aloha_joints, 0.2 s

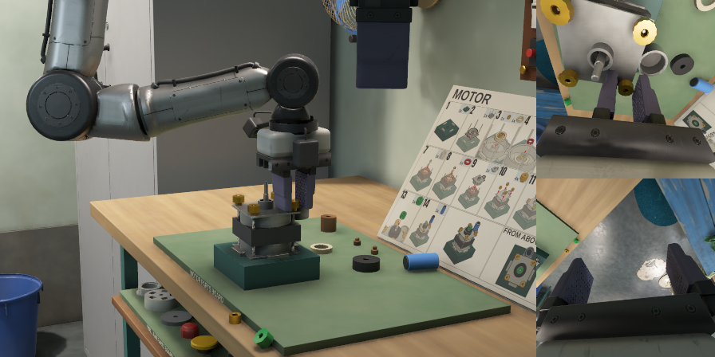R joints 52 61 -60 122 73 -95 55, 420 -300 361, 0 0 -100, 0 -100 0, 94. L joints -13 -9 -2 116 -9 -102 119, 313 183 129, 1 0 -100, 86 52 0, 23. Torso joints 591. Base. Camera 400 -1014 418, -10 97 -21, 99 10 0
[-0.225, -0.157, -0.031, 2.017, -0.164, -1.785, 2.073, 0.24, 0.902, 1.070, -1.052, 2.129, 1.268, -1.657, 0.964, 1.00, 0.591, 0.000, 0.000, 0.000]

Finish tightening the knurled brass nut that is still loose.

[-0.214, -0.030, -0.127, 2.018, -0.057, -1.803, 1.842, 0.09, 0.902, 1.069, -1.052, 2.129, 1.268, -1.658, 0.965, 1.00, 0.591, 0.000, 0.000, 0.000]
